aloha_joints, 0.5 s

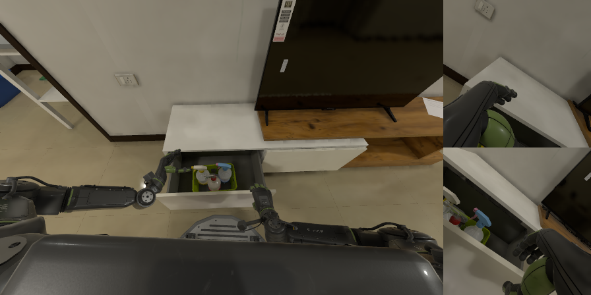R joints 16 46 -89 116 -38 -70 99, 299 -136 443, 28 3 -96, 96 8 28, 44, tips 15 17 124, 21 76 125, 4 76 125, -13 77 122, -28 79 109. L joints 43 58 -108 106 118 54 28, 427 192 539, 54 -77 -35, -82 -57 0, 96, tips 15 10 123, 21 -104 125, 4 -105 125, -12 -105 122, -28 -103 103. Torso joints 180. Base. Camera 91 3 1138, 57 2 -82, 4 -100 0
[0.754, 1.020, -1.884, 1.842, 2.052, 0.948, 0.493, 1.00, 0.015, 0.010, 0.123, 0.021, -0.104, 0.125, 0.004, -0.105, 0.125, -0.012, -0.105, 0.122, -0.028, -0.103, 0.103, 0.286, 0.801, -1.548, 2.024, -0.669, -1.213, 1.724, 0.46, 0.015, 0.017, 0.124, 0.021, 0.076, 0.125, 0.004, 0.076, 0.125, -0.013, 0.077, 0.122, -0.028, 0.079, 0.109, 0.180, 0.000, 0.000, 0.000]

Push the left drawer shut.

[0.754, 1.020, -1.884, 1.842, 2.053, 0.948, 0.493, 1.00, 0.015, 0.010, 0.123, 0.022, -0.105, 0.125, 0.004, -0.105, 0.125, -0.012, -0.105, 0.122, -0.028, -0.103, 0.103, 0.218, 0.869, -1.558, 2.030, -0.799, -1.209, 1.822, 0.46, 0.016, 0.016, 0.124, 0.021, 0.077, 0.125, 0.004, 0.076, 0.126, -0.013, 0.076, 0.122, -0.028, 0.078, 0.109, 0.180, 0.000, 0.000, 0.000]
